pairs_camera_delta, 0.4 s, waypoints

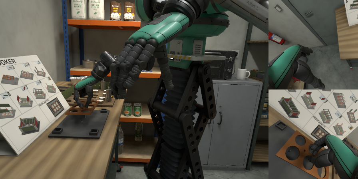R -218 68 797, -4 97 25, -100 -4 0, 3, tips 15 37 124, 24 55 125, 7 55 125, -10 42 56, -22 42 51. L 20 -5 347, -3 97 23, 88 -9 47, 96, tips 15 12 123, 21 -106 124, 4 -106 125, -13 -107 122, -28 -104 102. Base. Camera 1191, 3 -97 -24

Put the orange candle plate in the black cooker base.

R: position x=+6 y=+29 z=-28 rotation rx=-0.6 ry=-0.5 rz=-0.3 grip=-3 thumb thumb_x=+1 thumb_y=+13 thumb_z=-4 index index_x=-1 index_y=-6 index_z=-2 middle middle_x=-1 middle_y=-7 middle_z=-3 ring ring_x=+0 ring_y=+0 ring_z=+1 little little_x=+1 little_y=+0 little_z=+1 | L: position x=+0 y=+0 z=+0 rotation rx=+0.1 ry=+0.0 rz=+0.0 | base forward=+0 left=+0 turn_left=+0.0
